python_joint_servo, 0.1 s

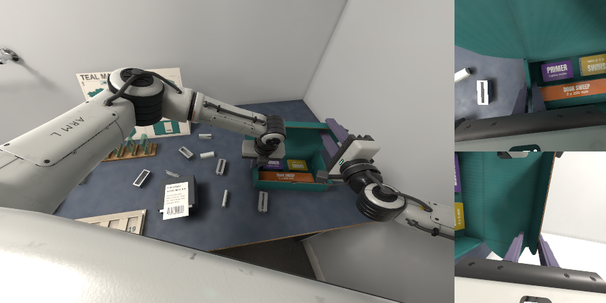R joints 68 65 -101 126 -30 -58 18, 565 -227 220, 98 14 -14, 14 2 99, 36. L joints 86 2 -110 79 77 -70 90, 493 -26 39, 21 5 -98, 14 -99 -2, 9. Torso joints 399. Base. Head 12 52. Camera 142 16 561, 60 13 -79, 21 -98 0
right.servo_j([1.179, 1.130, -1.771, 2.199, -0.524, -1.017, 0.306])
right.gripper.move(0.036)
left.servo_j([1.508, 0.029, -1.926, 1.373, 1.348, -1.220, 1.575])
left.gripper.move(0.009)
torso.move(0.399)
base.move(0.000, 0.000, 0.000)
head.move(0.209, 0.909)

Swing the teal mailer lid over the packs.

right.servo_j([1.264, 1.219, -1.760, 2.220, -0.316, -0.899, 0.202])
right.gripper.move(0.040)
left.servo_j([1.511, 0.026, -1.926, 1.374, 1.349, -1.230, 1.577])
left.gripper.move(0.030)
head.move(0.207, 0.907)
